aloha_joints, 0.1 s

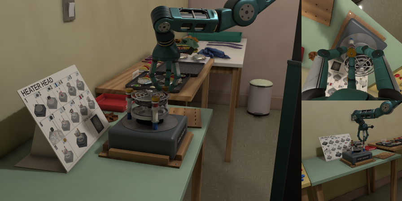R joints 32 45 47 -36 -110 -70, 467 -317 204, 0 1 -100, 87 49 1, 27, tips 0 -22 152, 18 10 152, -19 11 152. Torso joints 839. Base. Camera 1352 446 517, -69 -65 -30, -69 73 1
[0.567, 0.792, 0.823, -0.637, -1.918, -1.214, 0.18, 0.000, -0.022, 0.152, 0.018, 0.010, 0.152, -0.019, 0.011, 0.152, 0.839, 0.000, 0.000, 0.000]

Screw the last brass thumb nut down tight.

[0.549, 0.646, 1.107, -0.703, -1.735, -1.660, 0.22, 0.000, -0.024, 0.152, 0.021, 0.012, 0.152, -0.020, 0.012, 0.152, 0.839, 0.000, 0.000, 0.000]
